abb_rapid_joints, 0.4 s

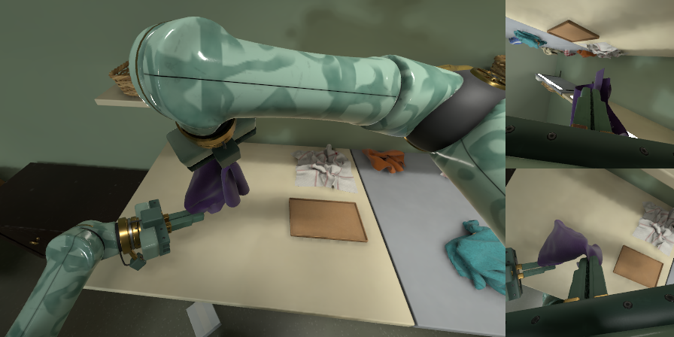R joints 101 -3 -78 104 118 -132 111, 402 89 1156, 48 5 -88, 56 -78 26, 2. L joints -16 23 7 135 96 -66 -31, 366 161 997, 55 -79 -27, 82 58 0, 2. Torso joints 367. Base. Head 6 46. Camera 136 8 1405, 69 7 -72, 10 -99 0
T_ROB_R: MoveAbsJ [101.4,-2.6,-77.9,104.2,118.0,-132.1,111.2], vmax, fine, tool0;
T_ROB_R: g_MoveTo 2.3;
T_ROB_L: MoveAbsJ [-16.2,23.5,7.5,134.6,96.2,-66.0,-31.3], vmax, fine, tool0;
T_ROB_L: g_MoveTo 1.7;
Set_torso [367.0];
Set_base [0.0,0.0,0.0];
Set_head [5.8,45.8];

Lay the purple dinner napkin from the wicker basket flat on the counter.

T_ROB_R: MoveAbsJ [95.2,-0.3,-74.9,108.6,112.4,-133.1,105.3], vmax, fine, tool0;
T_ROB_R: g_MoveTo 0.0;
T_ROB_L: MoveAbsJ [-15.2,33.3,12.0,134.7,104.9,-69.3,-28.8], vmax, fine, tool0;
T_ROB_L: g_MoveTo 2.7;
Set_torso [366.2];
